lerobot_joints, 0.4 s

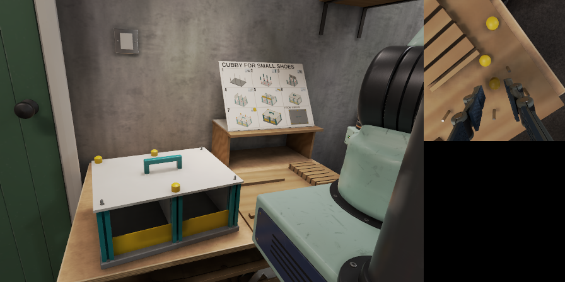R joints 70 59 34 91 -43 44 7, 398 -395 64, 0 0 -100, -41 -91 0, 36. Torso joints 403. Base. Camera -166 328 453, 89 -32 -33, -32 -95 4
{"j1.pos": 70.4, "j2.pos": 58.9, "j3.pos": 33.8, "j4.pos": 91.3, "j5.pos": -43.3, "j6.pos": 43.6, "j7.pos": 7.2, "grip.pos": 26, "t1.pos": 403.1, "forward.pos": 0.0, "left.pos": 0.0, "turn_left.pos": 0.0}

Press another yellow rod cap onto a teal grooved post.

{"j1.pos": 69.1, "j2.pos": 61.8, "j3.pos": 31.7, "j4.pos": 90.3, "j5.pos": -44.4, "j6.pos": 41.2, "j7.pos": 7.8, "grip.pos": 26, "t1.pos": 403.1, "forward.pos": -0.1, "left.pos": 0.0, "turn_left.pos": 0.0}
